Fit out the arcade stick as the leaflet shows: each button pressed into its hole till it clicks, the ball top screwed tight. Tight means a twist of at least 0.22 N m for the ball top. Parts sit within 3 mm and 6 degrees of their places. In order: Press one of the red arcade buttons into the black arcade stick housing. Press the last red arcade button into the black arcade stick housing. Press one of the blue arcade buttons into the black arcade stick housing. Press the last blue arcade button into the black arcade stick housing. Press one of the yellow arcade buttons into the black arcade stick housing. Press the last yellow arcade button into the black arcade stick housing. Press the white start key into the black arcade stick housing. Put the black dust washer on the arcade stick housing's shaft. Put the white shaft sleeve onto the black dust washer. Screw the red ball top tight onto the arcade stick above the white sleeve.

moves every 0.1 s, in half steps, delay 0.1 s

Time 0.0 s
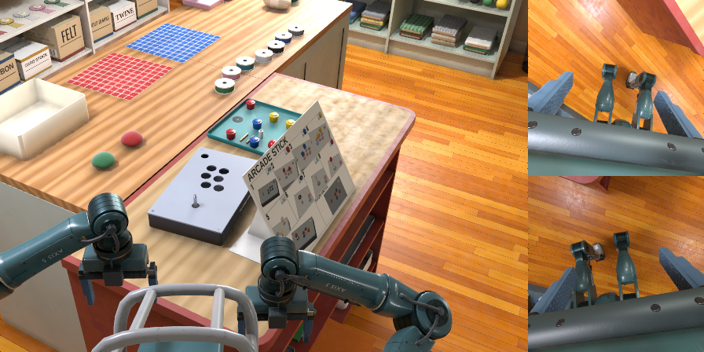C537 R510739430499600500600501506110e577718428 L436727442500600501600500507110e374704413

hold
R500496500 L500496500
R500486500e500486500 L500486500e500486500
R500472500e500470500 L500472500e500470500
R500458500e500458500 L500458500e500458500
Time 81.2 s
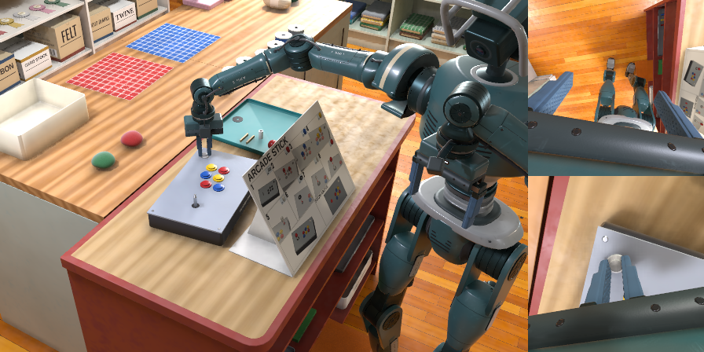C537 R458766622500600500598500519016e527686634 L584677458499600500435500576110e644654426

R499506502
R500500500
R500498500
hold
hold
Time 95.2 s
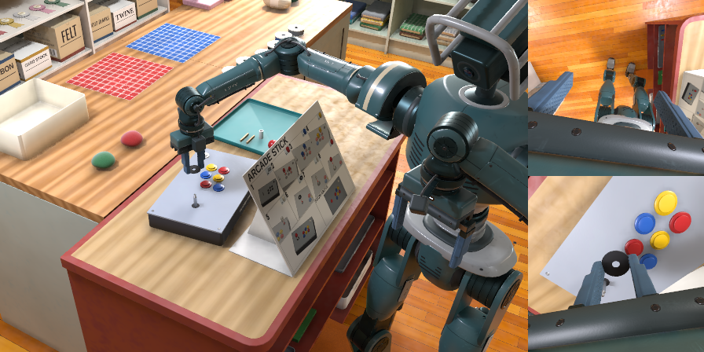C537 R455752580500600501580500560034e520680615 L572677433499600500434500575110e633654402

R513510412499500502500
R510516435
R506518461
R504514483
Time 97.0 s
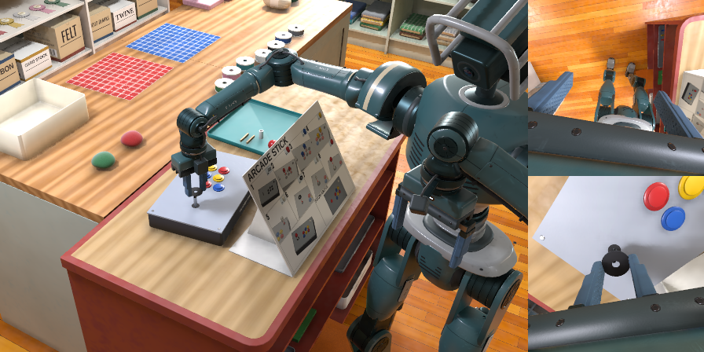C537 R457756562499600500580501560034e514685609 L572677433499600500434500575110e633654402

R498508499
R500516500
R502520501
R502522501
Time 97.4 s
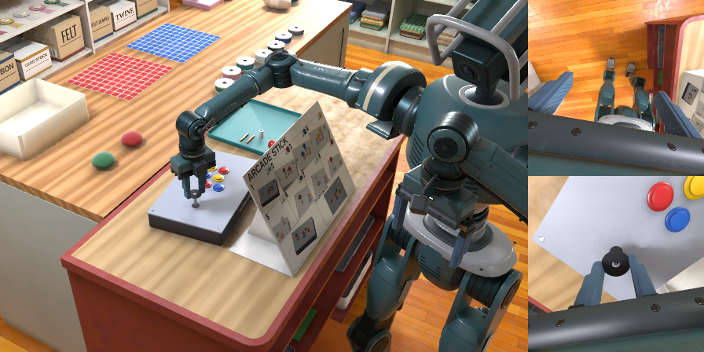C537 R457758562499600500580501560034e514686608 L572677433499600500434500575110e633654402

R500522500
R498528499
R500536500
R500532500
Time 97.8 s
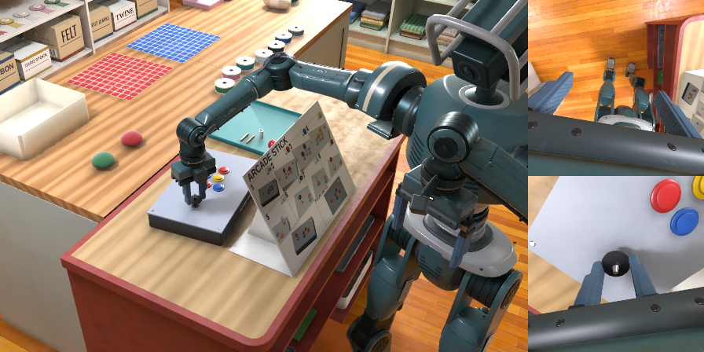C537 R457763562499600500580500560034e513687608 L572677433499600500434500575110e633654402

R500524500
R500514500
hold
hold
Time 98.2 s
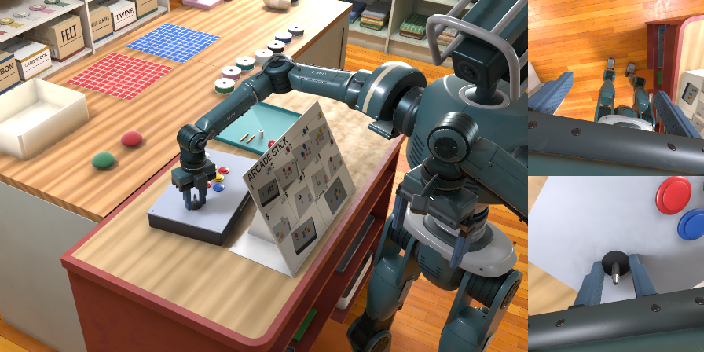C537 R457767562499600500580501560034e513689606 L572677433499600500434500575110e633654402

hold
R500502500
hold
hold
hold
R500500500
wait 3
R500500500500500500514
R500500500500500500510
hold
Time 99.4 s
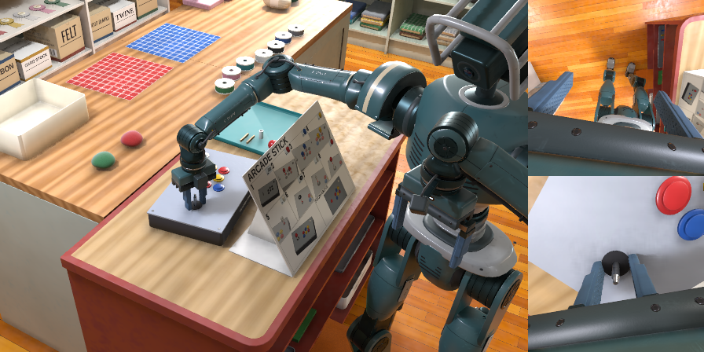C537 R457767562499600500580501560035e513689607 L572677433499600500434500575110e633654402

hold
R499498502500502500500
R498488509500508500500
R495476519500514500500
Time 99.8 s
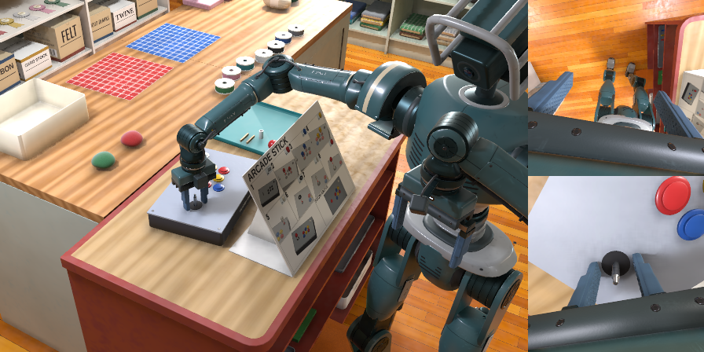C537 R456767563499600500581501559044e513689607 L572677433499600500434500575110e633654402

R491470536500522500500
R485470555500530500481
R482474571500536500500
R483480580500538500500
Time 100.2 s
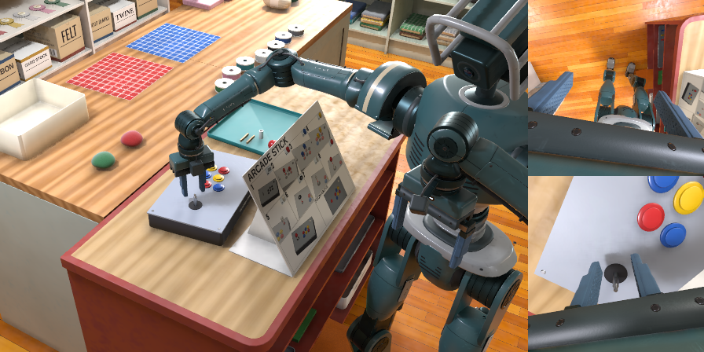C537 R454761572499600500590501544036e515686610 L572677433499600500434500575110e633654402

R486486582500538500500
R488490583500536500500
R491492586500536500500
R495494587500538500500
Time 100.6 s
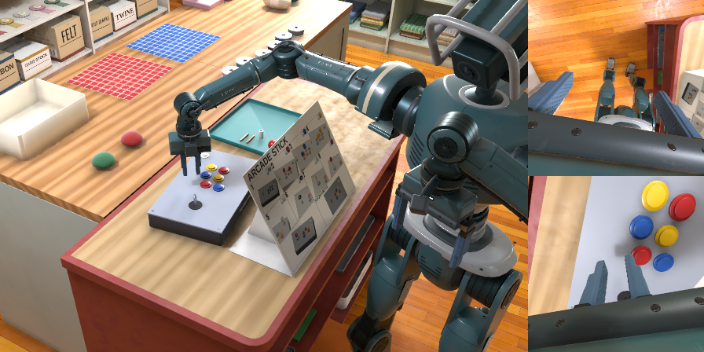C537 R451758589499600500598501518025e519682614 L572677433499600500434500575110e633654402

R502496585500538500500
R505498585500538500500
R511500584500538500500
R516502584500536500500
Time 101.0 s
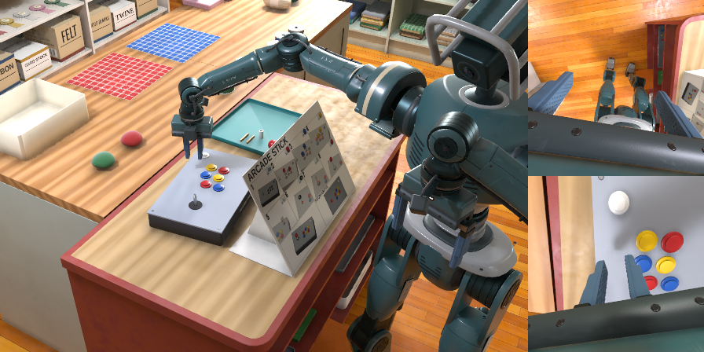C537 R452757607499600500599501489025e522678618 L572677433499600500434500575110e633654402

R522502583502536501500
R526504581500538500500
R530504580500538500500
R535506576500538500500
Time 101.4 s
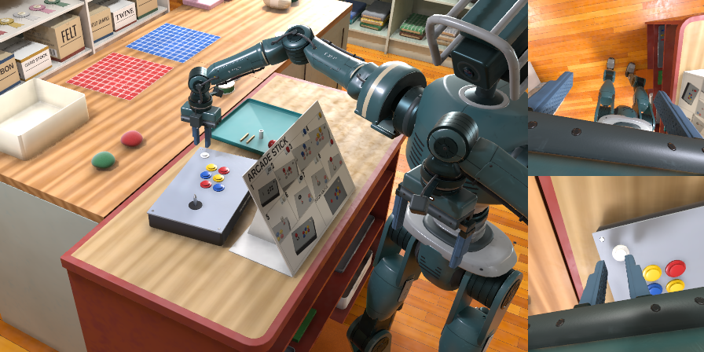C537 R457758625499600500593501463025e526674621 L572677433499600500434500575110e633654402

R542506574500538500500
R546506572500536500500e524482515
R551508571501536498500e524486515
R553510565500538500500
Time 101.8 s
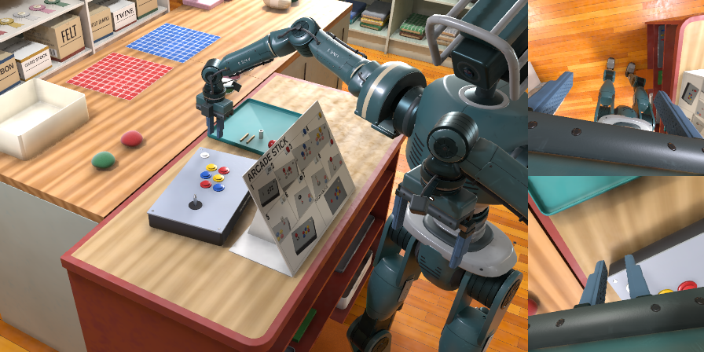C537 R466759640499600500579501439025e530670623 L572677433499600500434500575110e633654402

R558510561500538500500
R562510560500538500500
R564512558500538500500
R565514554500536500500
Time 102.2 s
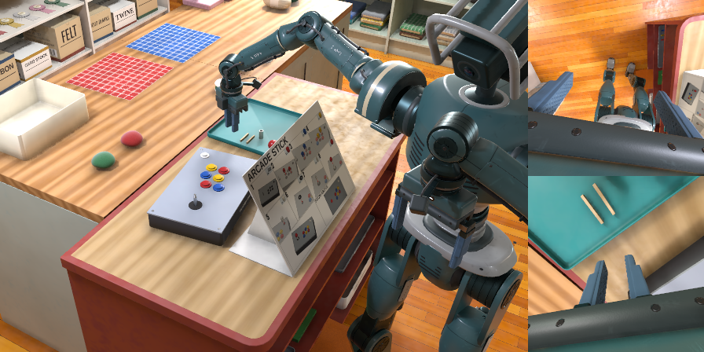C537 R478761653499600500559501419025e535666626 L572677433499600500434500575110e633654402

R568514549501536498500
R568514546501536498500
R565516541500534500500
R557518534500530500500
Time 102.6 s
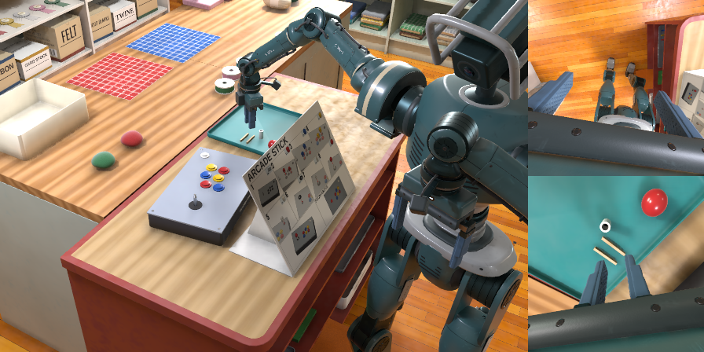C537 R492764664499600501536501407025e540663628 L572677433499600500434500575110e633654402

R542518525500524500500
R525516513500516500500
R512508507
hold
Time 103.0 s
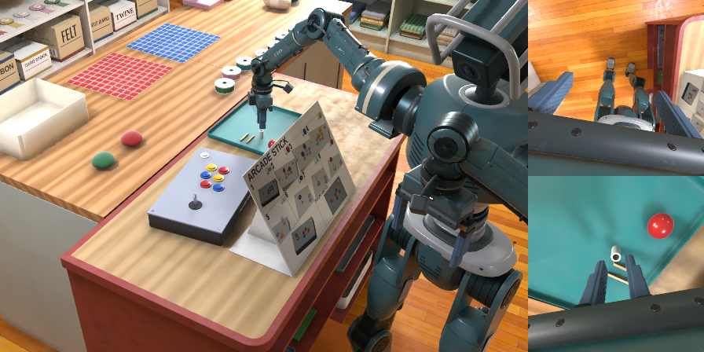C537 R500768668499600500521501402025e542664630 L572677433499600500434500575110e633654402

hold
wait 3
R500500497
hold
hold
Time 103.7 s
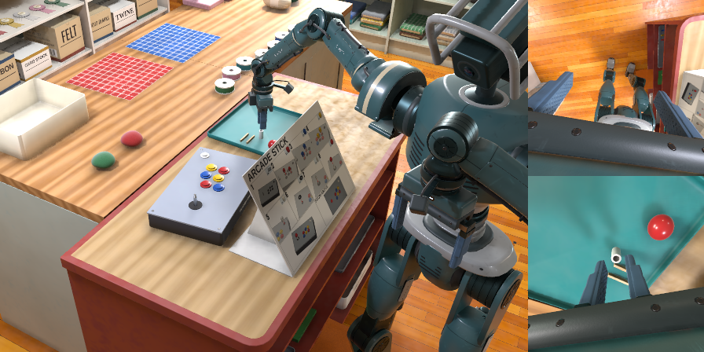C537 R500768668499600500521501402025e542664630 L572677433499600500434500575110e633654402

R500504500
R497526500
R497548500501500498500e483540499
R497554500
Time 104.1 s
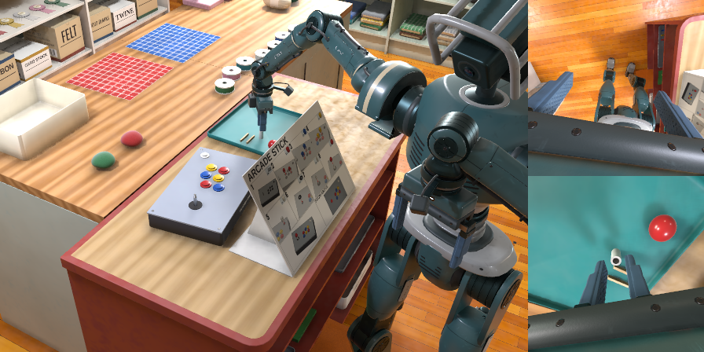C537 R500772668499600500521500402025e541665630 L572677433499600500434500575110e633654402

R499544502
R502528501
R500518500
R500508500500498500500
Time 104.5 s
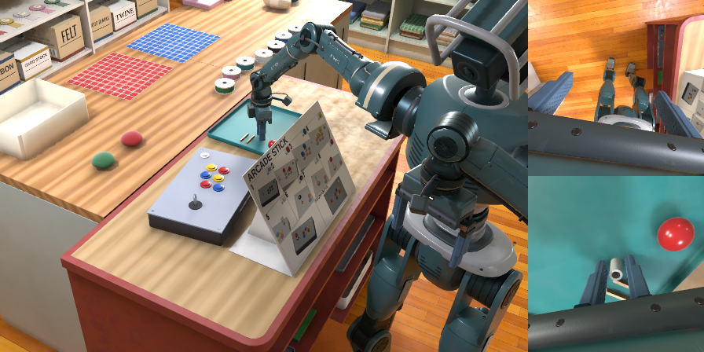C537 R500780668500600501521501402025e538673629 L572677433499600500434500575110e633654402

hold
hold
R500500500500500500482
R500498500
hold
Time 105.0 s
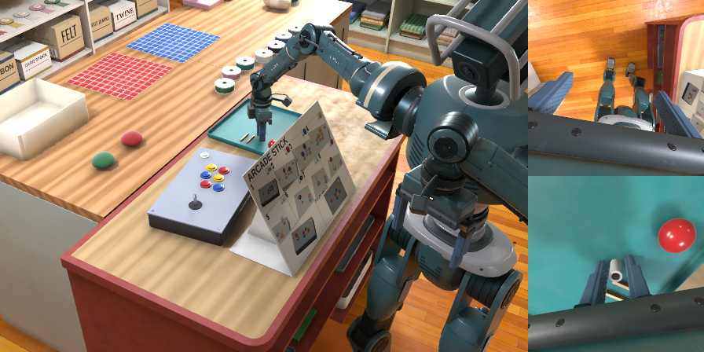C537 R500780668500600501522501402025e538674629 L572677433499600500434500575110e633654402

hold
hold
R498484499500494500500
R492466494500486500500
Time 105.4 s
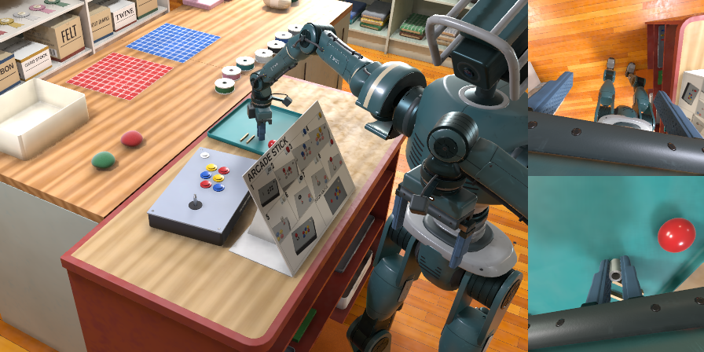C537 R500780668500600501522501402014e538673629 L572677433499600500434500575110e633654402

R478454482500478500500
R463450472500470500500
R447452464500466500500
R438456459498464499500
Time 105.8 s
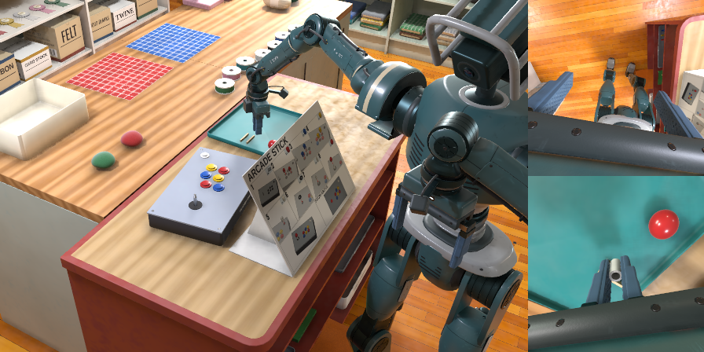C537 R495771665500600501537501407014e540667629 L572677433499600500434500575110e633654402

R431464455498462499500
R426470457500462500500
R425476456500462500500
R423478455500464500500
